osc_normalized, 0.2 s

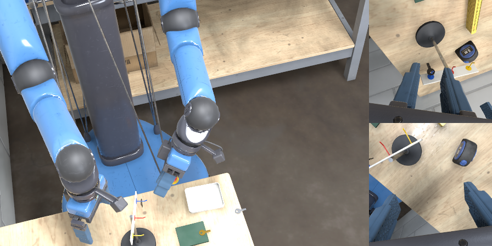R 594 -161 222, 0 0 -100, 78 -62 0, 94. L 544 11 179, 13 -54 -83, 83 -40 39, 32. Camera 1313 -137 1433, -59 17 -79, 34 94 -6

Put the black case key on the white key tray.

[0.000, 0.000, 0.000, 0.000, 0.000, 0.000, -1.00, 0.000, -0.069, -0.040, -0.044, 0.001, 0.034, 0.32]
